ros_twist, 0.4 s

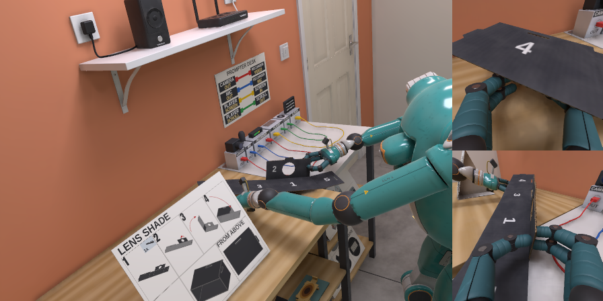R 436 -314 48, 88 42 -23, 44 -90 6, 0, tips 0 -2 126, 12 15 129, -12 12 130. L 720 -109 41, 71 -61 -37, -69 -70 -17, 35, tips 0 27 145, 12 -25 146, -12 -26 146. Base. Camera 389 1122 808, 22 -89 -40, -97 -17 -17

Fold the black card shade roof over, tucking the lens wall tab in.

right_twist: {linear: {x: 0.011, y: 0.013, z: -0.015}, angular: {x: -0.34, y: 0.21, z: -0.04}}
right_gripper: {position: 0.000}
right_thumb: {thumb_x: 0.000, thumb_y: 0.000, thumb_z: 0.000}
right_index: {index_x: 0.000, index_y: 0.000, index_z: 0.000}
right_middle: {middle_x: 0.000, middle_y: 0.000, middle_z: 0.000}
left_twist: {linear: {x: -0.003, y: 0.003, z: 0.100}, angular: {x: 0.14, y: 0.14, z: -0.20}}
left_gripper: {position: 0.036}
left_thumb: {thumb_x: 0.000, thumb_y: 0.000, thumb_z: 0.000}
left_index: {index_x: 0.000, index_y: 0.000, index_z: 0.000}
left_middle: {middle_x: 0.000, middle_y: 0.000, middle_z: 0.000}
cmd_vel: {linear: {x: 0.000, y: 0.000}, angular: {z: 0.000}}
